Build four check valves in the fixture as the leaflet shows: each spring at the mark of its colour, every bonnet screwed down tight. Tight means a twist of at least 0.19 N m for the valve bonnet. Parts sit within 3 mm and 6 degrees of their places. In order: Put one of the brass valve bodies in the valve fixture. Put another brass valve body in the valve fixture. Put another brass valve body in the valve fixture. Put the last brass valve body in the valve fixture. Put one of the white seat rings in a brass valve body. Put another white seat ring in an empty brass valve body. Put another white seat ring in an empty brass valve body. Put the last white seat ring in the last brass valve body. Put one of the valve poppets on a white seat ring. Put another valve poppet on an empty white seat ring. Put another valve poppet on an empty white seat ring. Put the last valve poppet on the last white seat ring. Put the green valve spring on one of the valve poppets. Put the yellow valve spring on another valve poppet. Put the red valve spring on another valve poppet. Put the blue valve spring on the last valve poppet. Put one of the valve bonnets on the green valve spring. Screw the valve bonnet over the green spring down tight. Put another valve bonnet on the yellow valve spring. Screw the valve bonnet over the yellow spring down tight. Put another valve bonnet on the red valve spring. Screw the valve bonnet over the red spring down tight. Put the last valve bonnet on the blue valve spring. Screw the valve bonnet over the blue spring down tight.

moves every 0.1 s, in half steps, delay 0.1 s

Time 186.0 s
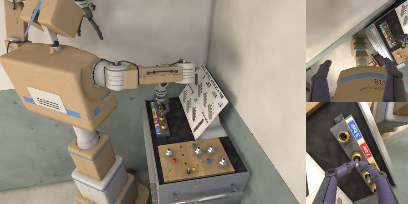C538 R499712490498600501409498542004t500490645i500510646e524618449 L407599526500600500591500458126t500575646i500426647e347537501

R497508500
Rt500505498i500492497
Rt500499500i500499500
Rt500498500i500502500
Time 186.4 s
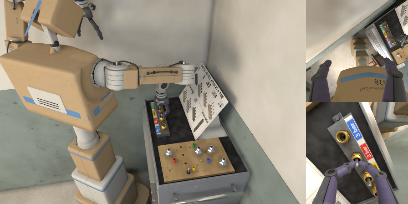C538 R499715490498600501409498542004t500490645i500510646e524620449 L407599526500600500591500458126t500575646i500426647e347536501

Rt500496500i500504500
R497496500t500493500i500508500
Rt500493500i500508500
Rt500496500i500505500
